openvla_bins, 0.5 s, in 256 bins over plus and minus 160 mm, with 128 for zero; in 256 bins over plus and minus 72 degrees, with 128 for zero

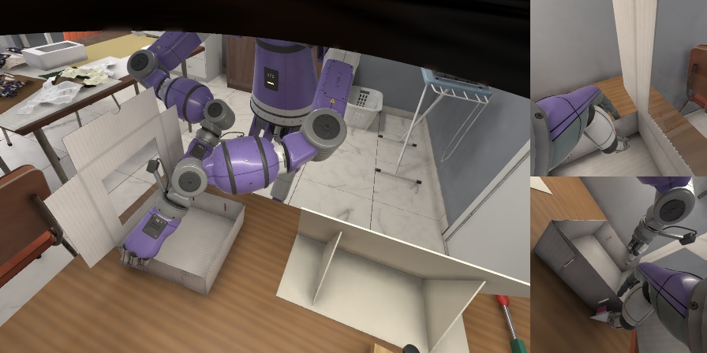R -216 31 744, -43 70 57, -22 53 -82, 23, tips 15 20 124, 15 73 125, 6 43 74, -10 40 66. L -281 168 586, -43 58 69, 34 -60 72, 23, tips 15 -20 124, 15 -73 125, 7 -44 74, -10 -40 66. Base. Camera 607, 10 -75 -66

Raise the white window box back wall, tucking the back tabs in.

126 135 121 128 127 127 60 128 128 128 128 128 128 128 128 128 128 128 128 130 124 133 128 128 128 62 128 128 128 128 128 128 128 128 128 128 128 128 128 128 128
